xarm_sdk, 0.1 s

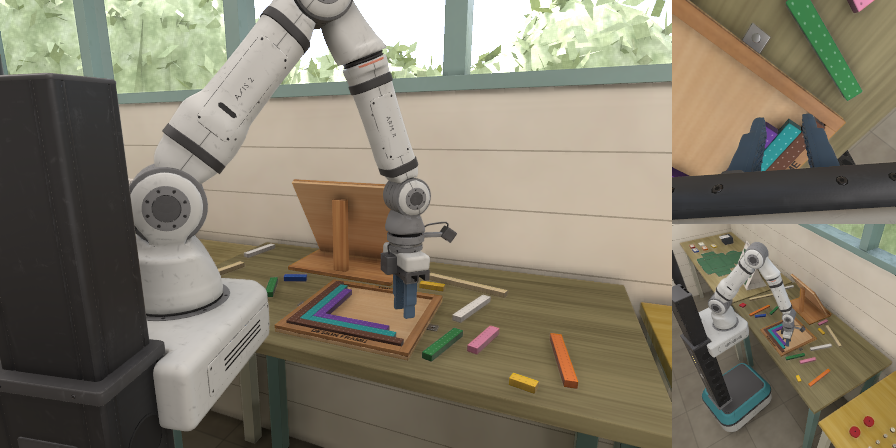R 283 -349 70, 0 0 -100, -86 -50 0, 34. Base. Camera -539 -412 440, 94 23 -24, 23 -97 -2
arm.set_servo_cartesian([282.7, -348.7, 70.0, -179.8, 0.1, -59.8])
arm.set_gripper_position(267)
base.move(0.0, 0.0, 0.0)

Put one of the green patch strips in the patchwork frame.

arm.set_servo_cartesian([277.4, -375.6, 75.8, -180.0, 0.1, -49.8])
base.move(0.1, 0.0, 0.0)
